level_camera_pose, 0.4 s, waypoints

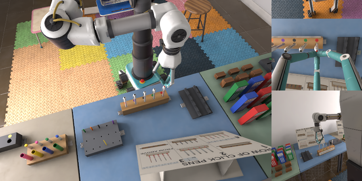R 107 630 436, 0 100 0, 97 0 -22, 0, tips 0 -5 199, 4 3 199, -4 3 200. Camera 1556, -4 84 54, 100 4 0
R527657359500600500597500478000t500500500i500500500m500500500

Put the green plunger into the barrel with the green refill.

R527654359500600500597500478007t500512495i485491493m515491493
